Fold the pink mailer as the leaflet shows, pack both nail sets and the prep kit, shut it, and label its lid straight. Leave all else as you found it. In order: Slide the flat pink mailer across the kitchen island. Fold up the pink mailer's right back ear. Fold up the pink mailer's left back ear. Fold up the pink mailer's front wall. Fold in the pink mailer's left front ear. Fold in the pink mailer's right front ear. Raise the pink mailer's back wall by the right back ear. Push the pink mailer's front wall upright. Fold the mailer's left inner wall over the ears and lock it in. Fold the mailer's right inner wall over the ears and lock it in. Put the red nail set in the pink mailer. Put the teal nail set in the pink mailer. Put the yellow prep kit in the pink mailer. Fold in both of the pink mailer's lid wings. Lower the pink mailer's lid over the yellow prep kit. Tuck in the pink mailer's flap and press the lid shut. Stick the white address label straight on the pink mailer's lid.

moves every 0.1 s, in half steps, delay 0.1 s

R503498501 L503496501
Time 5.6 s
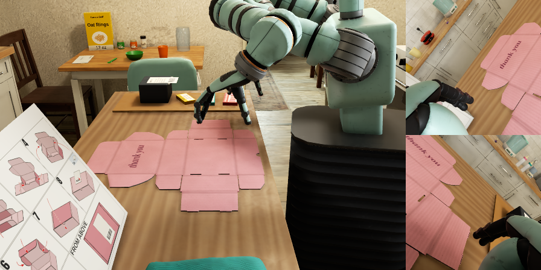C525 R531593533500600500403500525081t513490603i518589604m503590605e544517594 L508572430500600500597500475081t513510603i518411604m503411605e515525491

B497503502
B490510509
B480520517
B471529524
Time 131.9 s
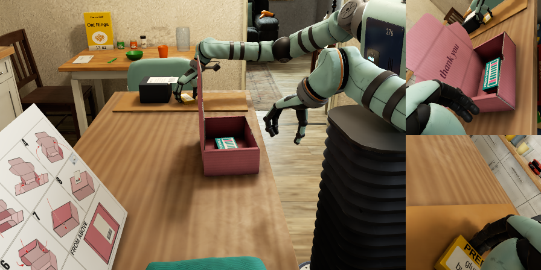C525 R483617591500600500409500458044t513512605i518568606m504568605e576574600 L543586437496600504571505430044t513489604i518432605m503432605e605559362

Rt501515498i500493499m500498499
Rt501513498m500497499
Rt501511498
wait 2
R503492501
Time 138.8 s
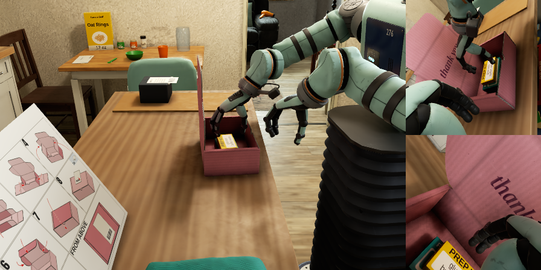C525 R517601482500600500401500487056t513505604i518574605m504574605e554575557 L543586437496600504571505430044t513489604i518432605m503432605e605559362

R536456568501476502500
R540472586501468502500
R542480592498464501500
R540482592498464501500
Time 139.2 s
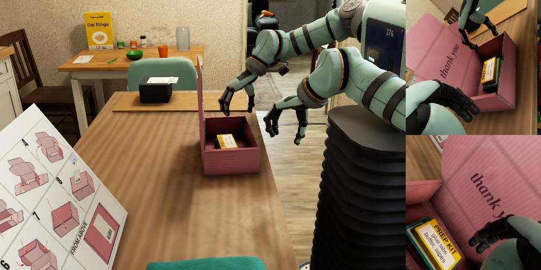C525 R524593498498600499406498467056t513505604i518574605m504574605e556572574 L543586437496600504571505430044t513489604i518432605m503432605e605559362

R540484592501464502500
R542482592501464502500
R542482592500464500500
R542482592500464500500
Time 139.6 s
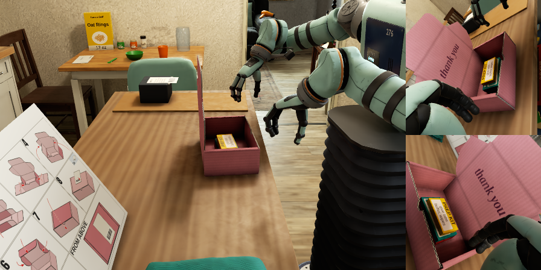C525 R533589520497600498420496440056t513505604i518574605m504574605e574568603 L543586437496600504571505430044t513489604i518432605m503432605e605559362

R540482592498464501500
R537484585498466501500e597464568
R523490553501480502500
R508496518
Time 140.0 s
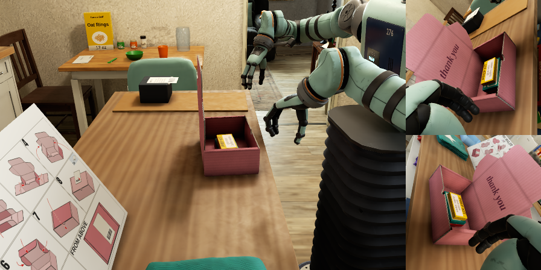C525 R540586536496600496435495425056t513505604i518574605m504574605e590562616 L543586437496600504571505430044t513489604i518432605m503432605e605559362

hold
hold
hold
hold
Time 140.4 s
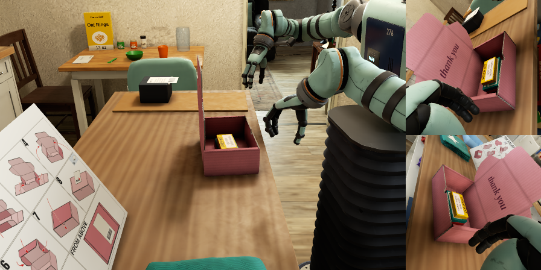C525 R540586537496600496435495424056t513505604i518574605m504574605e593561618 L543586437496600504571505430044t513489604i518432605m503432605e605559362

R505496503
R504496501
hold
hold
hold
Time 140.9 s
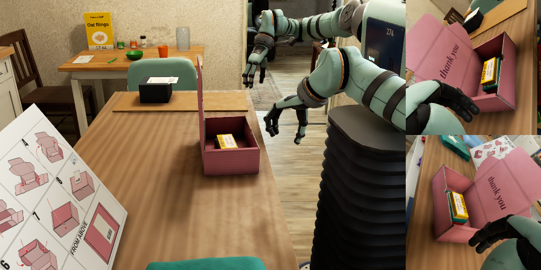C525 R540586537496600497435495424056t513505604i518574605m504574605e593560618 L543586437496600504571505430044t513489604i518432605m503432605e605559362

hold
Le498522507
Le496560520
Le493586536
Le492592547
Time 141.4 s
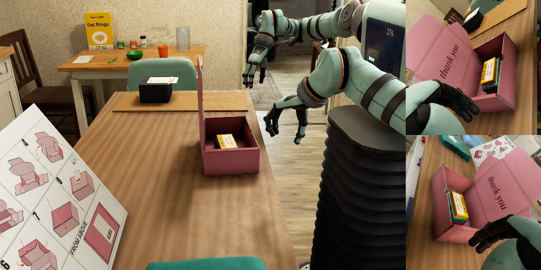C525 R540586537496600496435495424056t513505604i518574605m504574605e593560618 L543586437496600504571505430044t513489604i518432605m503432605e604565364

Le490588556
Le488582562
Le486576567
Le487556557
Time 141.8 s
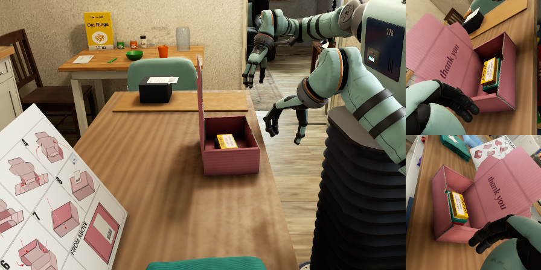C525 R540586537496600497435495424056t513505604i518574605m504574605e593560618 L543586437496600504571506430044t513489604i518432605m503432605e602588379

hold
hold
hold
Re501516496
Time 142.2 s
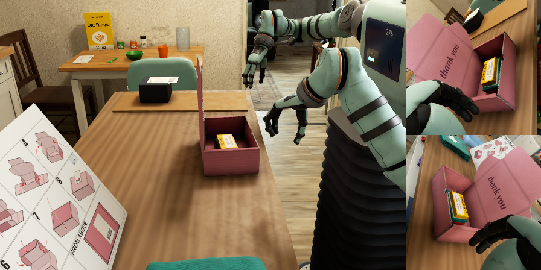C525 R540586537496600496435495424056t513505604i518574605m504574605e593560618 L543586437496600504571505430044t513489604i518432605m503432605e601591382

Re498550482
Re497582465
Re496592453
R502498499500500500500e495588445
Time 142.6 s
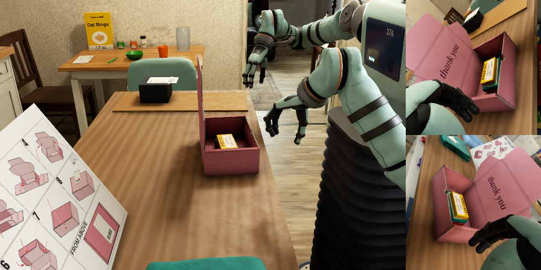C525 R540586537496600496435495424056t513505604i518574605m504574605e593570614 L543586437496600504571505430044t513489604i518432605m503432605e601591382

Re493582439
Re491576433
Re490562436
hold
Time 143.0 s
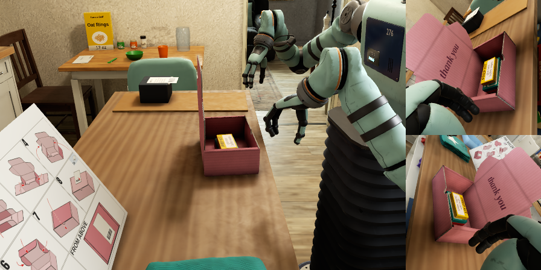C525 R540586537497600496435494424056t513505604i518574605m504574605e592592598 L543586437496600504571505430044t513489604i518432605m503432605e601591382

hold
R503496501
hold
hold
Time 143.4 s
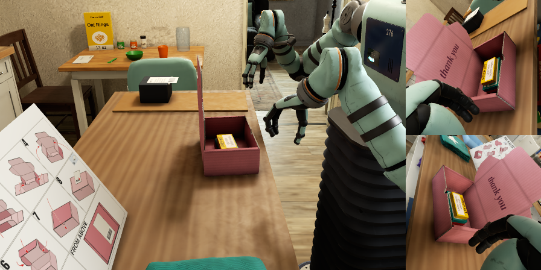C525 R540586537497600496435495424056t513505604i518574605m504574605e591592597 L543586437496600504571505430044t513489604i518432605m503432605e601591382

R488490489501484504500t500499500i500501500m500501500e480502483 L488488508499514504500t500502500i500498500m500498500
R475480481501470508500t500498500i500502500m500502500e462498474 L473480515499528509500t500503500i500497500m500497500
R467478477501466510500e456492474 L466478517497534509500
R467478477501466510500t500497500i500502500m500502500e456490474 L467478517497534509500t500502500
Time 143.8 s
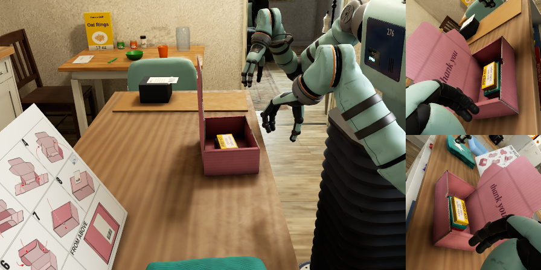C525 R537584535494600496445493417058t513504604i518574605m504575605e587592594 L540584439493600504563507423047t513490604i518431605m503431605e597591384

R471478480501466510500t500498500e458488473 L470478518499534511500t500503500i500498500m500498500
R475478481501466510500t500498500i500502500m500502500e461488475 L472478517499534511500
R474478479501466510500e461486475 L473478515497534509500t500503500i500497500m500497500
R472478479501468510500t500498500i500502500m500502500e462484474 L473478515497534509500
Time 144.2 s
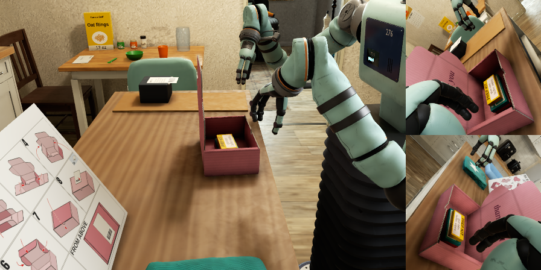C525 R530580530488599495469491405062t513502605i518576605m504577605e578589589 L532580442487599504540509409052t512493604i518429605m503429605e588588388

R473480481501468510500e464482474 L471478515497534511500t500503500i500497500m500497500
R474480483501466510500t500498500i500502500m500502500e464480474 L473480515497532511500
R474478483501466510500e464478474 L475480514499532509500t500503500i500497500m500497500
R474478485501466510500t500498500i500502500m500502500e464476474 L475478512499534509500
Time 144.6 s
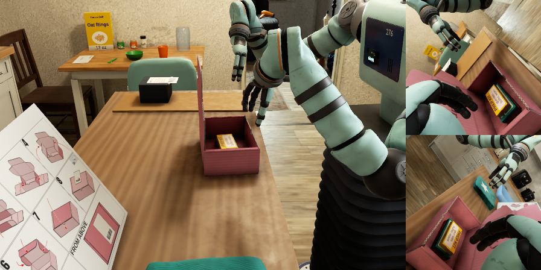C525 R523576525483598492495491401066t512500605i518578606m504579605e570585583 L526576446481598506515509401058t512496604i518425605m503426605e579584392

R474480485501466510500 L474478510497534511500t500503500i500497500m500497500
R474480485501468510500t500498500i500502500m500502500 L476480510497534511500
R475480487501468510500m500501500 L476480510497532511500t500504500i500497500m500497500
R475480487503466510500t500498500i499502500m500502500 L476480510497532509500t500502500i500498500e468474525
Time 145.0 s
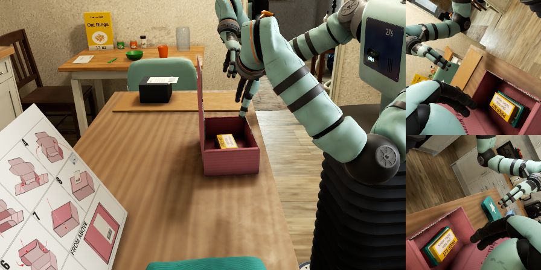C525 R517572522478597488521492403070t512498604i518581606m503581605e563579578 L519572448477597510488507401064t512499604i518422605m503422605e572578396

R475480487503466510500m500501500 L478480509499534509500t500503500i500497500m500496500
R474482489501468510500i500501500m500502500 L475480508499534509500m500498500
R474482489501468510500t500499500 L473482508497532511500t500503500i500497500m500497500
R469484489501470510500i500501500 L469486510497528511500
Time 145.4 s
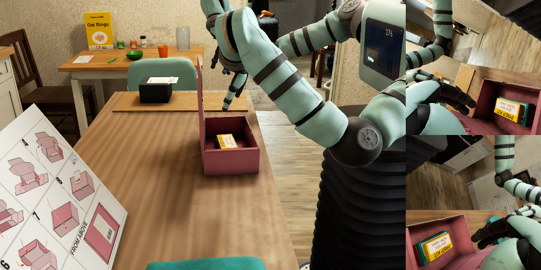C525 R509568518475595482549496413074t512496604i518583606m503583605e555570573 L512568450473595516459504409071t512503604i518419605m503419605e564569402

R459494482501476508500 L455496518498522507500t500502500i500498500m500498500
R449504472502484506500 L443508526499514504500
R453524471501492504500 L453528525e481488546
R463540476 L472546517
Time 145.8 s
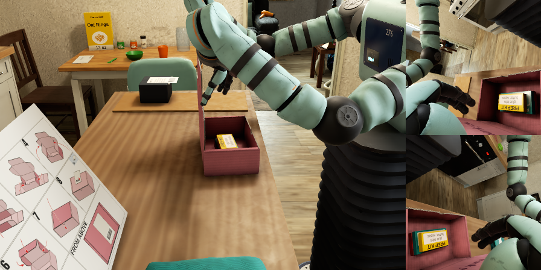C525 R501567514474594479562499422076t512495604i518584605m503583605e550564565 L503568454472594519447501415076t512505604i518416605m503417605e558564409

R482552483 L488552510
R497554490 L497546505
R502532499 L501526504
R503508501
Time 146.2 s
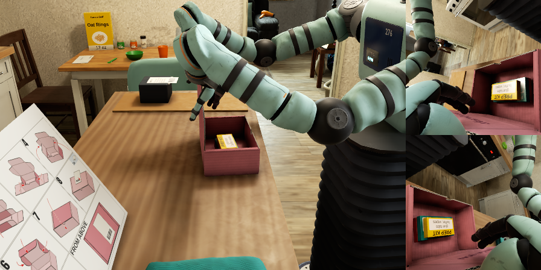C525 R495580510474594478563500422076t512495604i518584605m503583605e551569558 L498580457471594519446501416076t512505604i518416605m503417605e559569414

L504498501
hold
hold
hold
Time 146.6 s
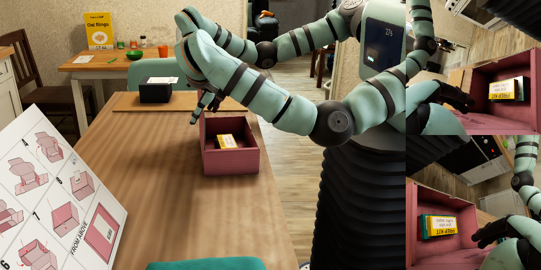C525 R495580510474594479563500422076t512495604i518584605m503583605e551569557 L498580457471594519447500415076t512505604i518416605m503417605e559569414

R504498499500516500500t500501500m500499500 L503496501500484500500t501497501i500503501m500502501
R506498498500530500500t500506501i500497501m500498500e513530496 L503496503500470500500t501491501i500507501m500504500
R506496498500534500500t500502500i500498500 L507496502500466500500t500496500i500504500
R506496498500536500500t500504500i500496500m500495500 L506496500500464500500t500491501i500506501m500503500
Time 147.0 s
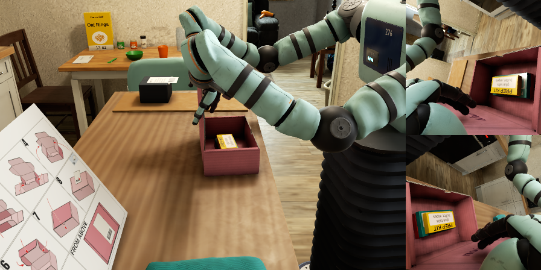C525 R495580510471594483551500414072t512498605i518583606m503582605e553572558 L498580457469594514459500409067t513500605i518421606m503419605e561571413

R511496501500536500500m500495500 L510496499500464500500t501479499i499513500m500508500e516528499
R513496502500536500500t500504499i500497499m500495500 L514498498500464500500t502466495i499522498m500513499e518530498
R515498501500536500500t501503500i500497500 L515498500500464500500t503466493i499522497m500514499e518528496
R515498500500536500500t501499500i500496500m499496500 L514498504500464500500t503478495i500512498m500510499
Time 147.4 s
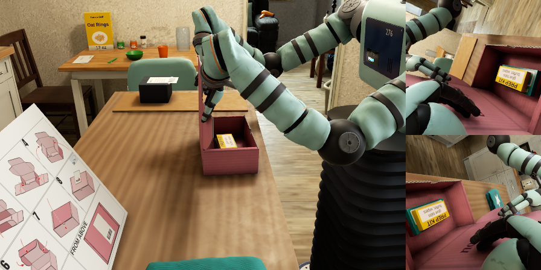C525 R497580510467594493522500402065t511500604i517578605m504577605e557580559 L500580456466594504489500401026t512474603i517442605m504429605e566579411

R514498498500536500500t502505501i500499500m499499500 L513496507500464500500t502496499i500499500m500503500
R513498496501538502500t502511501i500496500m499498500 L513496507500464500500t501507501i501494501m500504500
R513496494501538502500t502517500i500493500m499497500e515522489 L513496508500462500500t500521502i501486501m499498501
R514496491500536500500t502514500 L514496510500462500500t501514502i501494501m499504501
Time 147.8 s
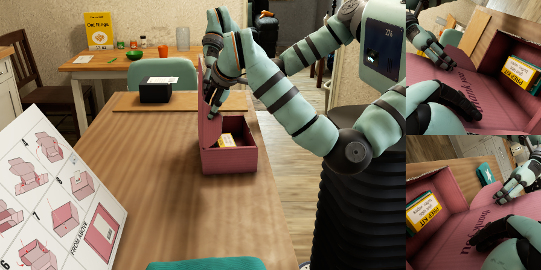C525 R500580510466594502494500400054t511508605i517573606m505576605e561585559 L503580457466594494517500402030t511478604i517439605m504433605e569583411

R513498489500536500500t502513499i500493500m499492500 L514496512500464500500t502516501i500492501m499498501e509516510
R513498488500538500500t502511499i500493500m499491500 L512498513500464500500t503508500i500499500m499500500e507514515
R513496481500538500500t502507499 L511498522500464500500t504510499i500495500m499495500
R514496470500534500500m499494500 L510496532501466502500t505507499m499494500
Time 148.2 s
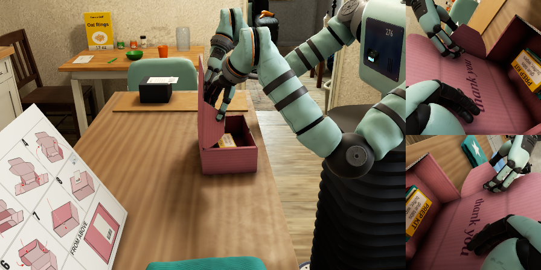C525 R502580508468594510470500405037t511517604i517565606m504569605e563587558 L505580460469594486541500409046t510492604i518433606m504434605e570585412

R512498458500522500500t502503500i500498500m500495500 L507496542501478502500m499493500
R508496453t502501500m500498500 L504498545500492500500t504501500m499494500
R502496468t502495501i500503500m500502501e492492488 L501498529t502499501i500501500m499499500
Rt502489500i500508500m500507500e494494502 L502498512t501490501i500505500m500504500
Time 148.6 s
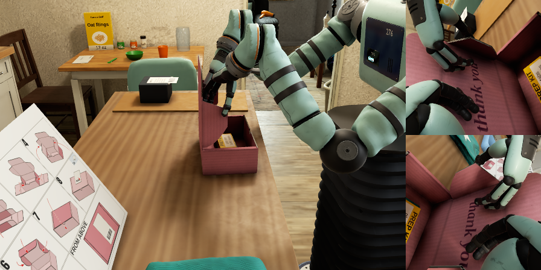C525 R504580500469594515458500409034t511517604i517563606m504563605e562588553 L506580468471594482552500415057t513498604i518430606m503429605e569586417

Rt502489500m500507500 Lt500481500i500510499m500508499
Rt502492500 Lt501474498i499514498m501509499
Rt502496500 Lt500499500i500495500m500496500
Rt502500500 Lt500507500m500493501
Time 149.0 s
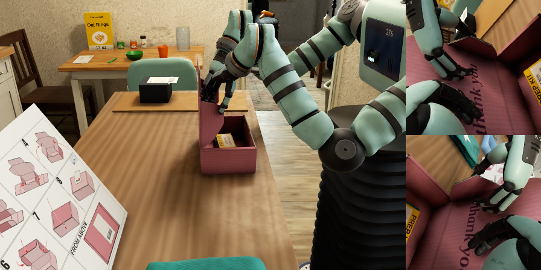C525 R504580499469594515458500409054t512503604i517570606m504570605e562587553 L506580469471594482552500415030t513482604i517441604m503437604e568586418

Rt502502500 Lt500512501
Rt501504500 Lt500508500
Rt501505500 L503496501t501504500
Rt500505500
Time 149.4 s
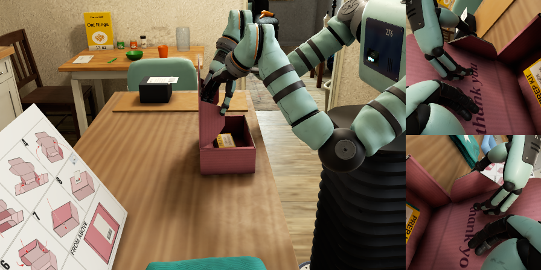C525 R504580499469594514458500409054t514504604i517571606m504571605e562587553 L505580469471594482552500415054t511496605i518430605m503429605e568586418

Rt500505500 Lt502499500
Rt500505500 Lt502498500
Rt500505500 Lt502497500
Rt500505500 Lt502496500
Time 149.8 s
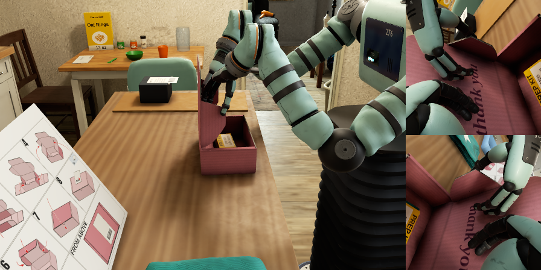C525 R504580499469594514458500409052t513506604i517571606m504571605e562587553 L505580469471594482552500415054t512496604i518430605m503429605e568586418

Rt500505500
Lt501496500
Lt501496500
Lt501495500
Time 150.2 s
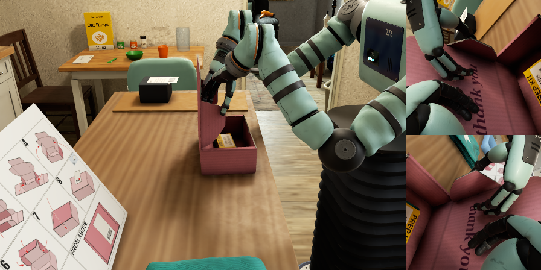C525 R504580499469594514458500409050t513509604i517571606m504571605e562587553 L505580469471594482552500415052t513494604i518430605m503429605e568586418

hold
hold
hold
Lt501497500
